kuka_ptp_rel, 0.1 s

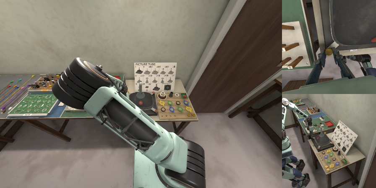R joints -68 51 -43 109 53 42 163, 412 266 73, 0 0 -100, 18 -98 0, 26. Torso joints 326. Base. Camera -2 135 752, 66 0 -75, 0 -100 0

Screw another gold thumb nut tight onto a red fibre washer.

PTP_REL {A1 0.05, A2 -0.03, A3 0.05, A4 0.01, A5 -0.02, A6 0.01, A7 -0.07}
GRIP(37.2)
